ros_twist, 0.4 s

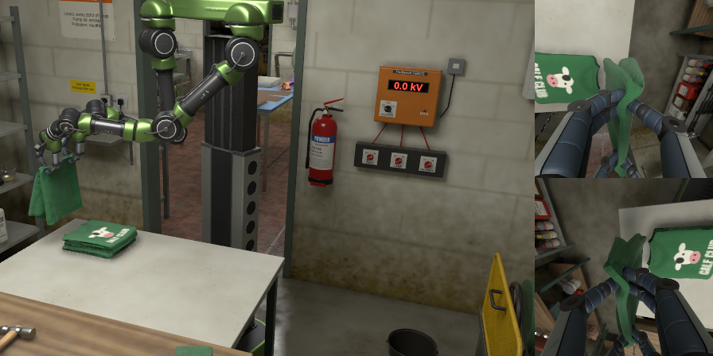R 403 -399 1127, 16 -20 -97, -36 90 -25, 1, tips 0 -12 144, 12 6 146, -12 7 146. L 527 -350 1127, 4 -25 -97, 34 -91 25, 1, tips 0 11 144, 12 -7 146, -12 -7 146. Base. Camera 1484 1390 1768, -76 -56 -33, -61 79 4

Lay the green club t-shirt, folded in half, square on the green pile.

right_twist: {linear: {x: -0.001, y: 0.002, z: 0.000}, angular: {x: 0.00, y: 0.00, z: 0.00}}
right_gripper: {position: 0.000}
right_thumb: {thumb_x: 0.000, thumb_y: 0.000, thumb_z: 0.000}
right_index: {index_x: 0.000, index_y: 0.000, index_z: 0.000}
right_middle: {middle_x: 0.000, middle_y: 0.000, middle_z: 0.000}
left_twist: {linear: {x: -0.001, y: 0.002, z: 0.000}, angular: {x: 0.00, y: 0.00, z: 0.00}}
left_gripper: {position: 0.000}
left_thumb: {thumb_x: 0.000, thumb_y: 0.000, thumb_z: 0.000}
left_index: {index_x: 0.000, index_y: 0.000, index_z: 0.000}
left_middle: {middle_x: 0.000, middle_y: 0.000, middle_z: 0.000}
cmd_vel: {linear: {x: 0.000, y: 0.000}, angular: {z: 0.000}}
